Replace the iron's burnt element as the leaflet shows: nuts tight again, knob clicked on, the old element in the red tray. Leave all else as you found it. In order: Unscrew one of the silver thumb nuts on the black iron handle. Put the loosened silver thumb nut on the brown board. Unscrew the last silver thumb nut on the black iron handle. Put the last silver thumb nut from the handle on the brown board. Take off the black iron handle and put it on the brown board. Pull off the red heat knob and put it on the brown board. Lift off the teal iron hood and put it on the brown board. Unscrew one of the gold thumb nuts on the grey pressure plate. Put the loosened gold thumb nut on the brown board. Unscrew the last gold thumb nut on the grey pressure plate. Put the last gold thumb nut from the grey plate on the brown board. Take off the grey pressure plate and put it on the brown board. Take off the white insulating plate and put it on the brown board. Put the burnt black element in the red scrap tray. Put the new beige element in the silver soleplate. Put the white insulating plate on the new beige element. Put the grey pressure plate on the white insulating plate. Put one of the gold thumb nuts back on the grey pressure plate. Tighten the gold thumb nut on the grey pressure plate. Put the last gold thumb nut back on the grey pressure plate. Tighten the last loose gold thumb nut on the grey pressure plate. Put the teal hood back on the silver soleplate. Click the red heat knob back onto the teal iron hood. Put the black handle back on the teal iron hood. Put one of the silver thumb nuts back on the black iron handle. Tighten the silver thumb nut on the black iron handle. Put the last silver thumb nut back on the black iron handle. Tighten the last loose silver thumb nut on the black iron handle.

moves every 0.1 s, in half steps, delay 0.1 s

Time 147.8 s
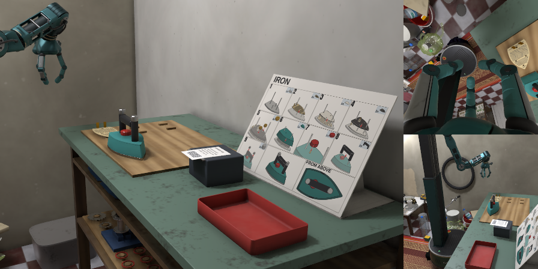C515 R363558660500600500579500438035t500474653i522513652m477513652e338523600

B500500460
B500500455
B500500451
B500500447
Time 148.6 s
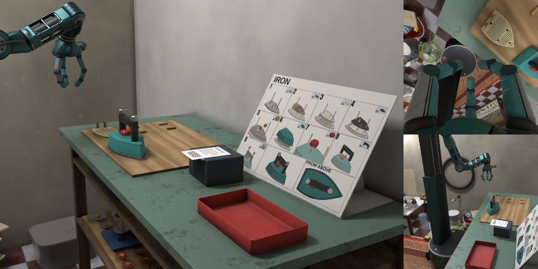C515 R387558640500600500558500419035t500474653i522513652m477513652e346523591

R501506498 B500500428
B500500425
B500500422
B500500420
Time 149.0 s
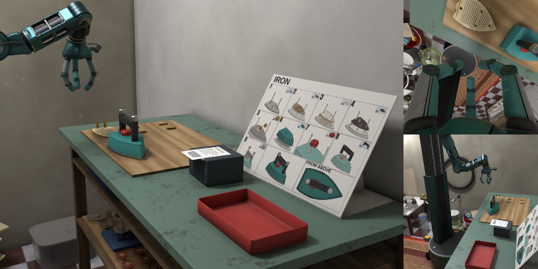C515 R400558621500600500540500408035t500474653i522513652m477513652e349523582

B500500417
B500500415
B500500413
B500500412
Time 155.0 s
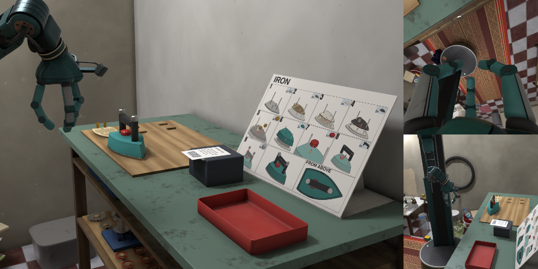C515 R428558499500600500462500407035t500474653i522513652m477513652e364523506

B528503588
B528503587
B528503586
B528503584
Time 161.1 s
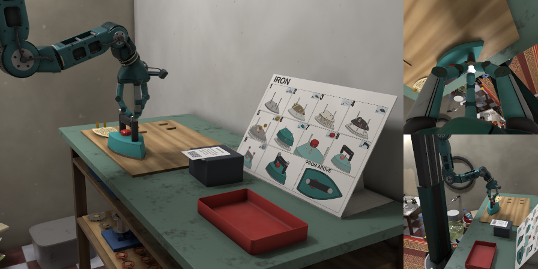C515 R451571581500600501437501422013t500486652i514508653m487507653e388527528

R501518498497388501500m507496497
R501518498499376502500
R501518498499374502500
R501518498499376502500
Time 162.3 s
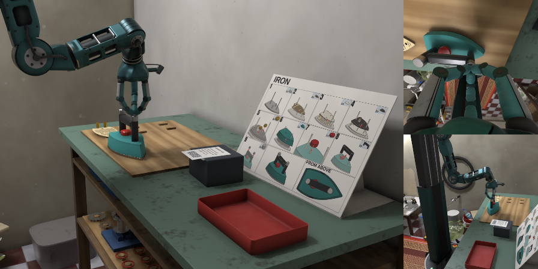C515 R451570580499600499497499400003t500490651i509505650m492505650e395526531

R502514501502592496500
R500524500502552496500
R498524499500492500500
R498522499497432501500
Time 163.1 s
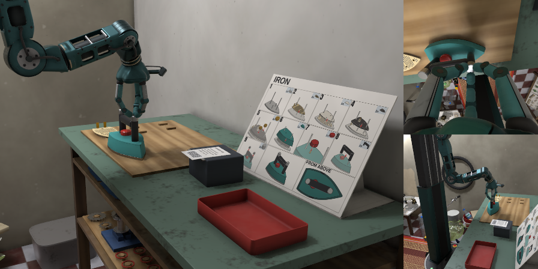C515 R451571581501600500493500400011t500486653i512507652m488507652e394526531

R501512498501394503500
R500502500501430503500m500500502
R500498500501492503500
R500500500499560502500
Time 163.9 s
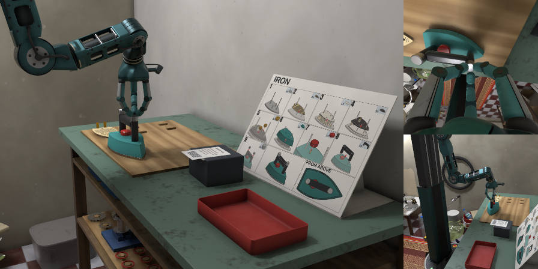C515 R451570580499600499493499400011t500486653i512507653m488507653e393526531

R501512503501602498500
R501522503501566498500
R500524500501512498500
R499522497500450500500
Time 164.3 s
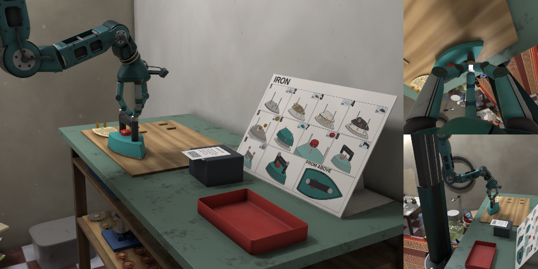C515 R451570581500600500438500421011t500486653i512507653m488507652e389527529

R499522497497404501500
R501522498497380501500m499501501
R501520498499372502500i499500500
R501520498501372503500
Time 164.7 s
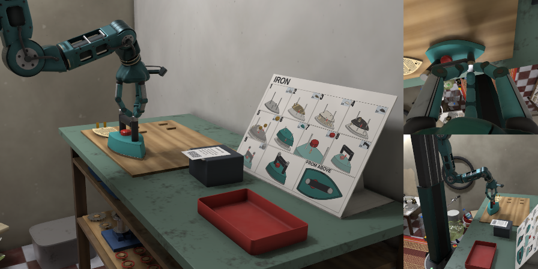C515 R451571581501600499487499401011t500486653i512507653m489507652e393526531

R501516498501384503500
R502506501501418503500
R502498501501470503500m498501502
R500498500499540502500
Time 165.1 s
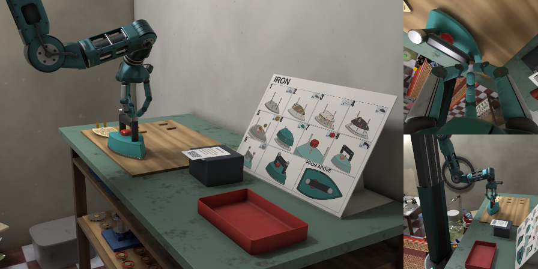C515 R451570581501600500559499419011t500486653i512507652m488507652e404524536

R498502499500596500500
R495504498500620500500m501499499
R496504498500624500500
R499504502501622498500
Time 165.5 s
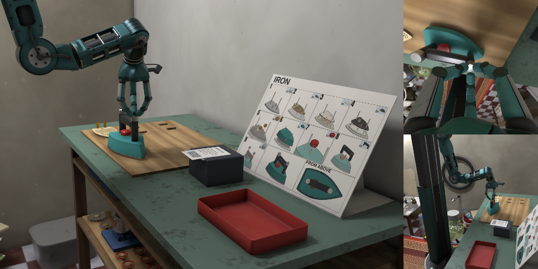C515 R451570581500600499510499401012t500486653i512507653m487508653e396526532

R501508503501610498500
R501518503501578498500
R501526503501532498500
R498522499501468498500
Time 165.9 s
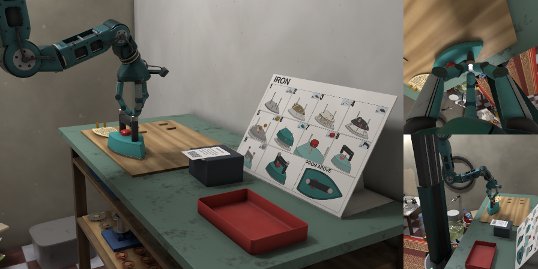C515 R451570581499600500440499420011t500486653i512507653m488507652e389527529

R498522499500414500500
R500520500499386502500
R500520500499374502500i501501501
R500520500499372502500
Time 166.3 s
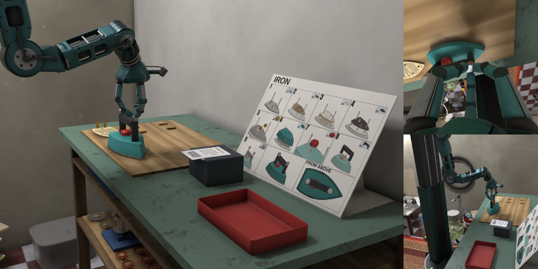C515 R451571581501600500480500402011t500486653i511506652m488507652e392526530

R500518500499376502500
R500518500501416503500t500501500
R500518500500462504500m501500501
hold
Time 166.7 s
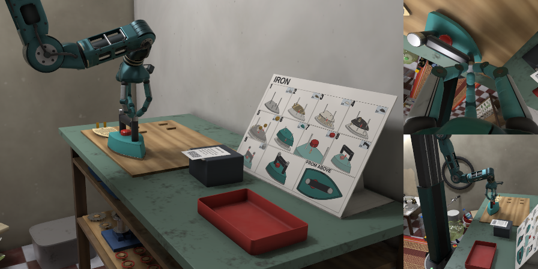C515 R451571581501600500555499416011t500486653i511507652m488507652e403524535

Ri502501502
hold
R500508500499490502500
R500500500499486502500t500502499
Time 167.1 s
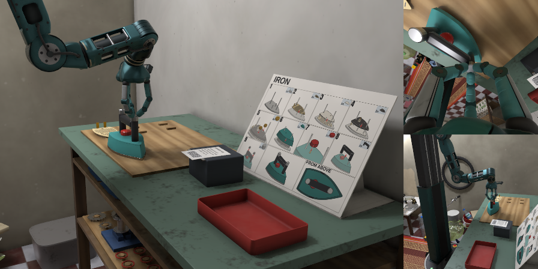C515 R451571581501600500558500419011t500486653i512507652m488507653e404524536

R500498500500528500500t500502499
R500500500500584500500
R496504498500616500500t500499500i499500499
R496504500501624498500
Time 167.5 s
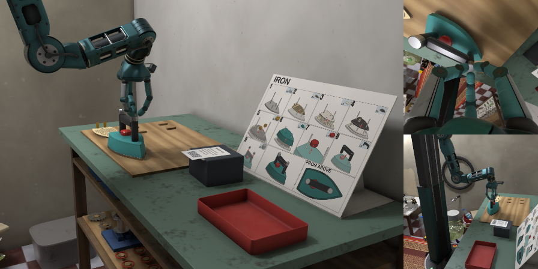C515 R452570581500600499538499408011t500487652i513508654m488507653e401525534

R497504501501624498500m500500499
R499506502501618498500
R501516503501588498500
R501526503502548496500
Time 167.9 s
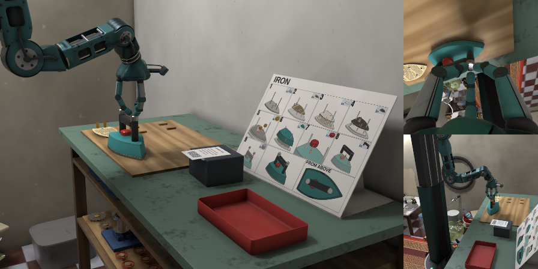C515 R451569580499600499454499411011t500486652i512507653m488507652e390526529

R500524500501486498500
R498520499500428500500
R500520500497392501500m500500501
R500520500499376502500
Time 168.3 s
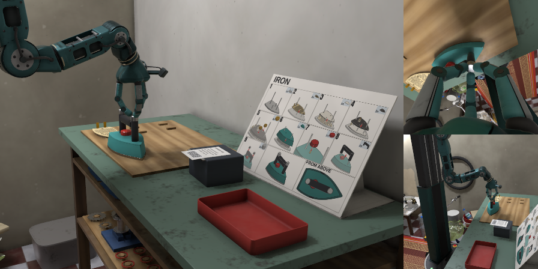C515 R451570581501600500455501411011t500486652i512507652m488507651e389526529

R501520498499372502500
R501520498499372502500t500501501m499500502
R500512500501396503500
R502502501500436504500
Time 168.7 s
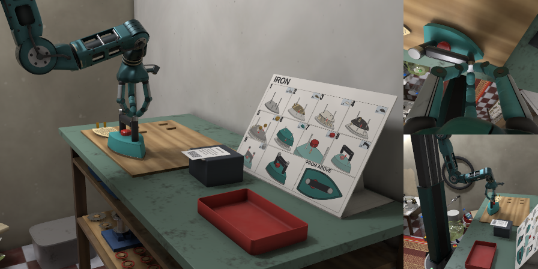C515 R451571581502600500539499408011t500486652i512507652m488507651e400525534

R502498501501500503500i499499501
R502500501499566502500
R498504499500608500500t500500499i499500500
R495504498500622500500
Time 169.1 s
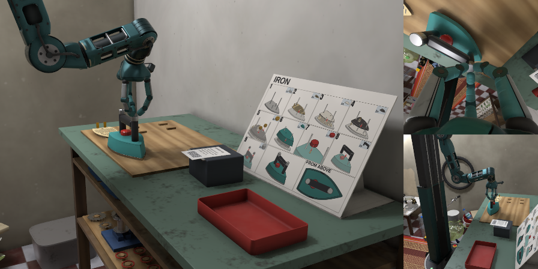C515 R452570581500600499544499410011t500487653i512507653m487507653e402524535

R496504498501624498500m501500499
R499506502501622498500
R501512503501600498500
R501522503501562498500
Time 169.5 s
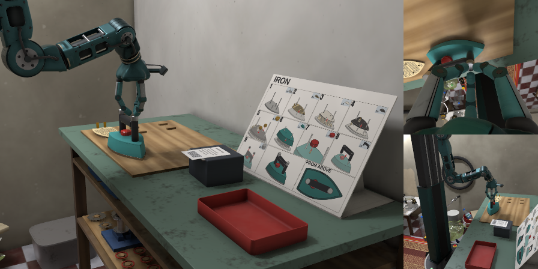C515 R451569580499600499459499409010t500486652i512507653m488507653e390526529

R499524502501506498500
R498522499500444500500
R498522499499400502500
R500520500499378502500
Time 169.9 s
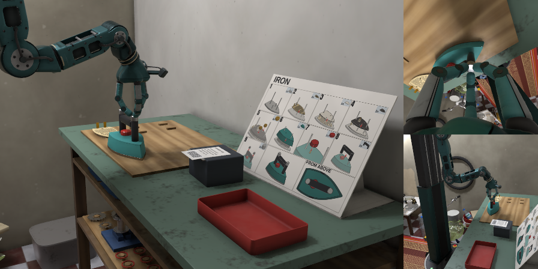C515 R451570581501600500450501414010t500486652i512507652m488507652e389526529

R500520500499372502500
R500520500499372502500
R500516500499386502500i501500500m499500501
R500506500501422503500t500500501m499500502
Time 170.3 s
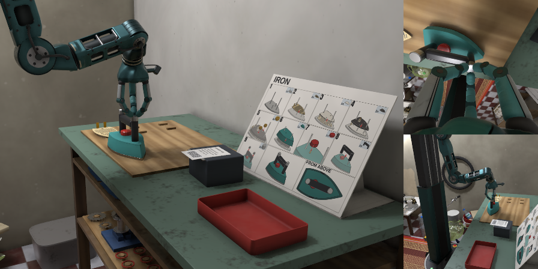C515 R451570581501600500533499406011t500486652i512507652m488507652e399525534

R500498500501478503500
R500498500501548503500
R500502500499598502500
R496504498500620500500t500500499m500500499
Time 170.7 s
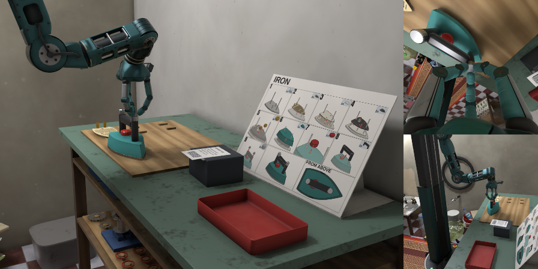C515 R451570581500600500549499413012t500486653i512507652m487507653e402524535

R496504498501624498500
R497506501501622498500
R501510503501608498500
R501518503501574498500
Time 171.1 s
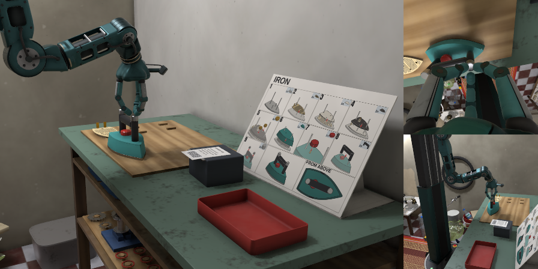C515 R451569580499600499465499406012t500486652i512507652m488507652e391526530

R499524502501526498500
R498522499500462500500
R499520497499410502500m500500501
R500518500499384502500
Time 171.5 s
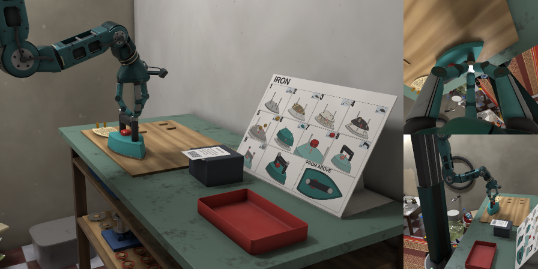C515 R451571581501600500446500416012t500486652i512507652m488507652e389526529

R500518500499374502500i500500501
R500518500499372502500
R500516500501378503500t500501501m501499501
R500506500501412503500
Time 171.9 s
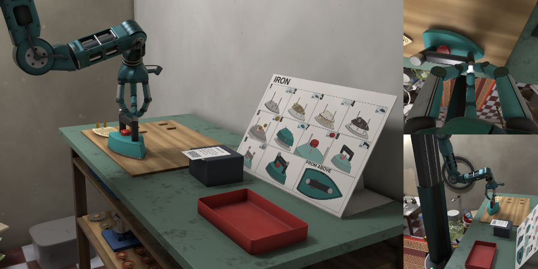C515 R451571581501600499527499404012t500486652i512507652m487507652e398525533

R500496500501456503500
R500498500499526502500i499500501m502499500
R500500500500586500500m502499499
R496504498502618501500i499500500m501500499
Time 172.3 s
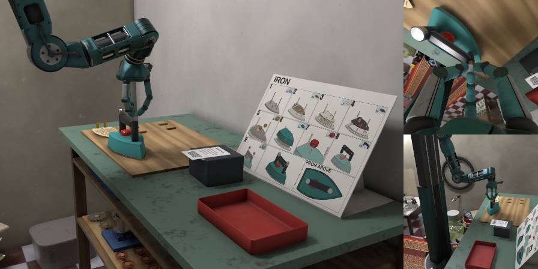C515 R451570581501600499554499416011t500486653i512507653m488507653e403524535

R496504498502624501500t500500499i500500499
R497506501500622500500
R501508503501616498500
R501516503502584496500
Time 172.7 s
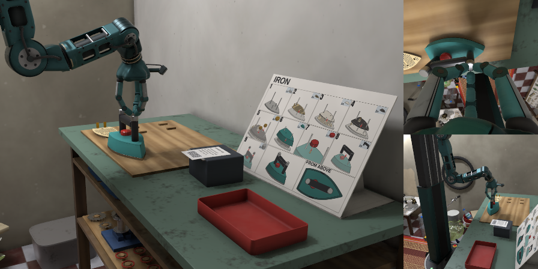C515 R451569580499600499471499404010t500487652i512507652m489506653e392526530

R501524503501544498500m499500500
R498522499500480500500
R500522500498424499500
R502520501500424500500
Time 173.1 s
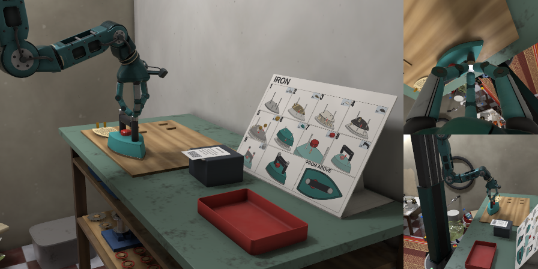C515 R451570581500600501448501414010t500486652i512507652m488507652e390526529

R502518501499460502500i500500501
R500518500499488502500t500499501
Rm500500501
R498518499499496502500
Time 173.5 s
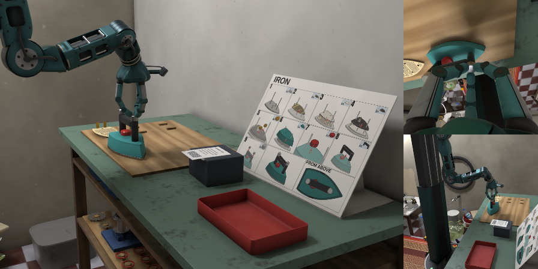C515 R451571581501600500472501404011t500487652i512507652m488507652e391526530

R498518499499462502500
R498520499497414501500t500499501m500500501
R500520500497384501500
R500518500499374502500
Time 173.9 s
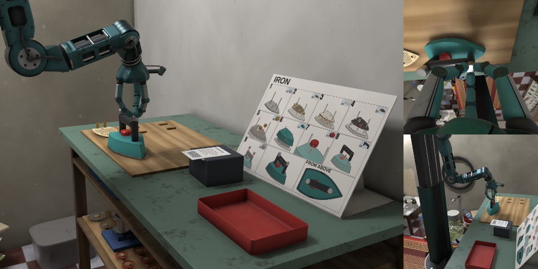C515 R451571581501600500499500400011t500486652i512507653m488507652e394526531

R500510500501400503500
R500500500500440504500
R500498500499506502500i499499500
R500500500499572502500
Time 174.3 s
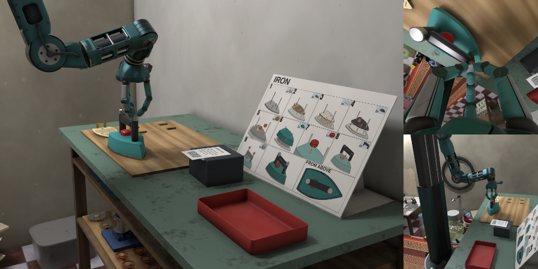C515 R451570581501600500561500421012t500485653i513507653m488507653e404524536

R496502498500612500500
R496504498500622500500
R498504499501622498500t500501499
R499506502501622498500m500500499
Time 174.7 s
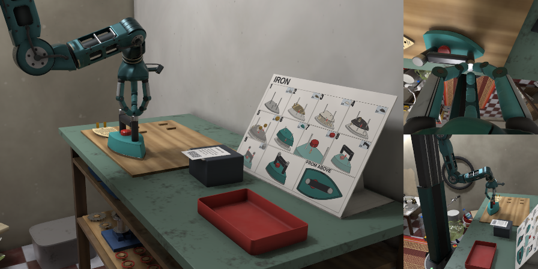C515 R451569580499600499489499401011t500486653i512507653m488507653e393526530

R501512503501596498500
R501524503502558496500
R500524500501500498500
R498522499500438500500i501500500
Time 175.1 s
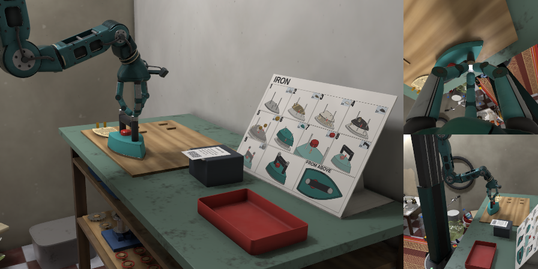C515 R451570581500600500437500422011t500487652i511507652m488507652e388527529

R498522499499396502500
R499520502499378502500m501500501
R499520502499372502500
R500518500499372502500
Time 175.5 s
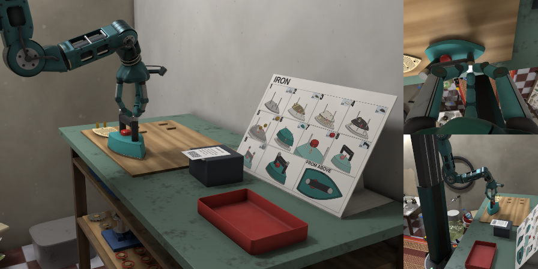C515 R451570581501600500491500400011t500486652i511506651m488507652e393526531

R498514499499390502500t500500501i502501502
R500502500500426504500
R500498500500484504500
R500500500499554502500
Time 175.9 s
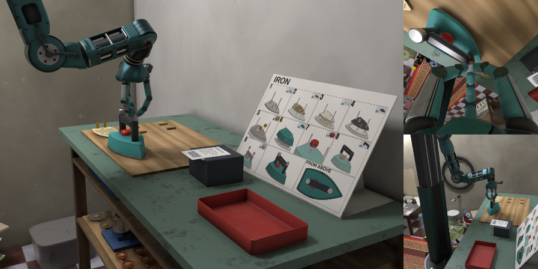C515 R451570581501600500560499420012t500486653i512507653m488507653e404524536

R498502499500602500500i499500500
R496502500500622500500i499499499
R496504500501624498500
R499506502501622498500
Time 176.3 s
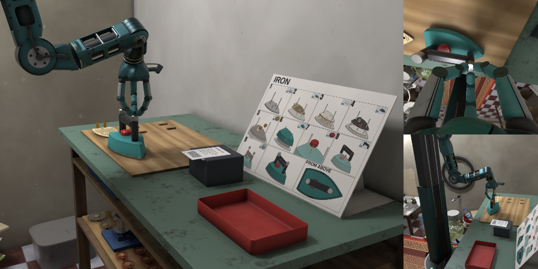C515 R451569581499600499506499400011t500486653i513507653m488507653e396526532

R501510503501606498500
R501520503501570498500
R500526500501518498500
R499522497500454500500t500500499
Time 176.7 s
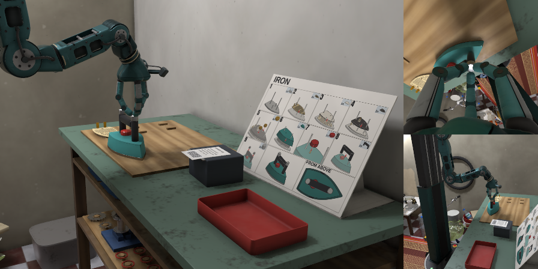C515 R451570581500600500439500421011t500486653i512507652m488507653e388527529

R498522499497408501500
R500522500497382501500i500500501
R501522498499374502500
R501520498501370503500
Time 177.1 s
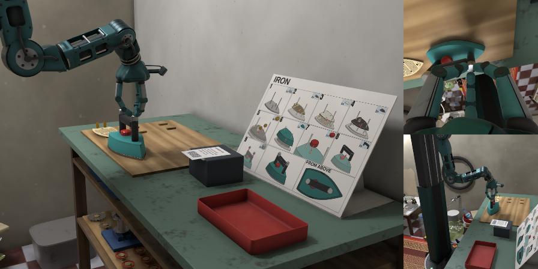C515 R451570581501600499484499401011t500486652i512507652m488507652e393526531

R501518498501380503500
R501508498501416503500
R500500500500464504500t500501500
R500500500501534503500i500500501m499500500
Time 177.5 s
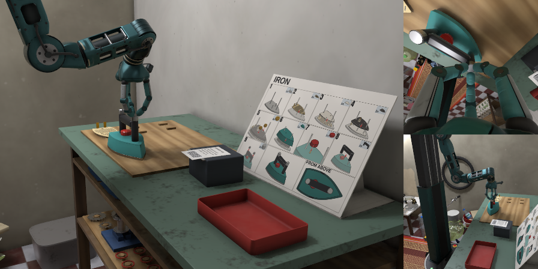C515 R451570581501600500558499419011t500486652i512507652m488507652e403524536

R500500500500592500500
R496504498500620500500
R496504500500624500500
R497506501501622498500i500500499
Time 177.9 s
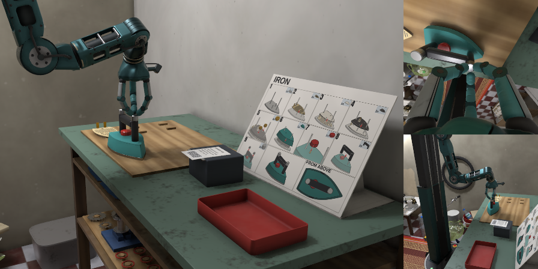C515 R451569581500600499513499401011t500487652i512507653m488507652e397525532

R501508503501614498500t500499500
R501516503501580498500
R501524503501538498500
R498522499500474500500m501500500
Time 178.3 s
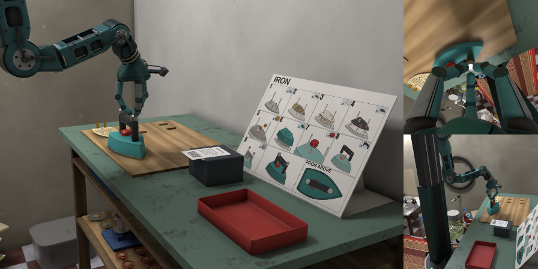C515 R451570581500600500441500420011t500486652i512507652m488507652e389527529

R498520499499420502500
R500520500499388502500t500501500
R500518500499374502500i501500502
R498518499501372503500
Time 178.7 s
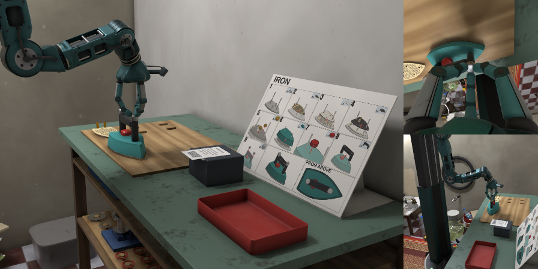C515 R451570581501600499478500402012t500485652i511507651m487507652e392526530

R498518499501374503500
R498510499501402503500i501501502
R500500500500446504500t500502500m502499500
R500498500500514504500i502501502
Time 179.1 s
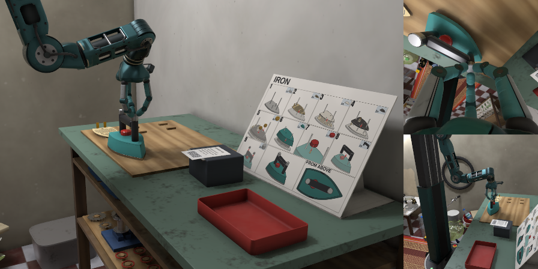C515 R451570581501600500559499420012t500485653i511507652m487507653e404524536

R500500500499576502500
R496502498500614500500t500499500i500500499m501500500
R496504500501624498500t500499500
R497506501501624498500
